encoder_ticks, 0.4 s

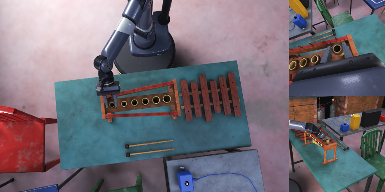R joints 38 10 85 40 48 -54, 523 -226 250, 78 -1 -62, -2 -100 -1, 35. Torso joints 286. Base. Camera 614 -73 1306, -11 2 -99, 12 99 0
2479,2158,3013,2499,2590,1437,35,286,0,0,2048

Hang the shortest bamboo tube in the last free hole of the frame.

2479,2175,3079,2556,2528,1358,0,286,0,0,2048
